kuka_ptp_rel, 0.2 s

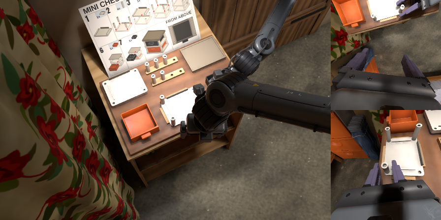R joints -14 28 -30 113 14 -39 -159, 462 -179 821, 79 13 -60, 16 -99 0, 34. L joints 107 -3 -125 71 -52 29 -125, 560 -40 996, 1 -13 -99, -91 41 -7, 94. Torso joints 614. Base. Camera 739 232 1887, -12 -39 -91, -90 43 -7

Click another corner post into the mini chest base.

R: PTP_REL {A1 -0.40, A2 0.74, A3 0.31, A4 2.34, A5 0.06, A6 -1.74, A7 0.05}
